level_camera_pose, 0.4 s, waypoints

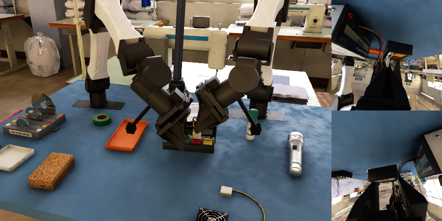R 42 388 619, 72 68 -13, 18 0 98, 47. L 85 354 624, -77 62 13, -17 -1 -98, 6. Camera 1255, 0 43 90, 100 0 0
R510597405572568487518500598047 L521588406423562513483499402006

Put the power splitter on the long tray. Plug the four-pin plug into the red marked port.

R511596404573567487517500599037 L522588406425565513483500401000
